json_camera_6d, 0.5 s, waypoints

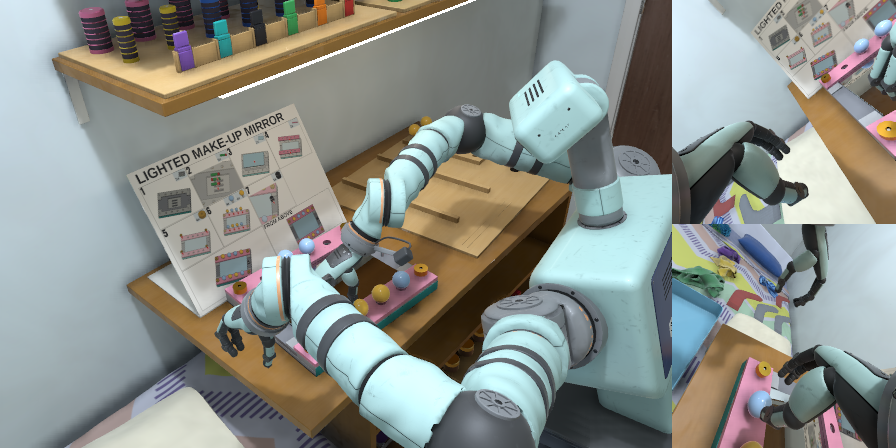R -3 139 965, 4 83 56, -95 21 -24, 41, tips 12 13 104, 18 67 105, 3 67 106. L -123 189 833, 5 82 56, 85 26 -46, 42, tips 12 -12 104, 18 -66 105, 3 -67 105. Base. Camera 754, -5 -83 -56
{"right": {"position": [-0.003, 0.139, 0.965], "rotation": [0.320, 0.523, -0.790, -0.947, 0.214, -0.241], "gripper": 0.041, "thumb": [0.012, 0.013, 0.104], "index": [0.018, 0.067, 0.105], "middle": [0.003, 0.067, 0.106]}, "left": {"position": [-0.123, 0.189, 0.833], "rotation": [0.525, -0.503, 0.686, 0.850, 0.261, -0.458], "gripper": 0.042, "thumb": [0.012, -0.012, 0.104], "index": [0.018, -0.066, 0.105], "middle": [0.003, -0.067, 0.105]}, "base": [0.000, 0.000, 0.000]}

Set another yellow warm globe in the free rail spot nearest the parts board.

{"right": {"position": [-0.006, 0.139, 0.971], "rotation": [0.319, 0.518, -0.794, -0.947, 0.215, -0.240], "gripper": 0.042, "thumb": [0.013, 0.013, 0.104], "index": [0.018, 0.067, 0.105], "middle": [0.003, 0.067, 0.106]}, "left": {"position": [-0.126, 0.188, 0.838], "rotation": [0.525, -0.501, 0.688, 0.849, 0.256, -0.462], "gripper": 0.042, "thumb": [0.012, -0.013, 0.105], "index": [0.018, -0.066, 0.105], "middle": [0.003, -0.067, 0.105]}, "base": [0.040, -0.020, 0.068]}
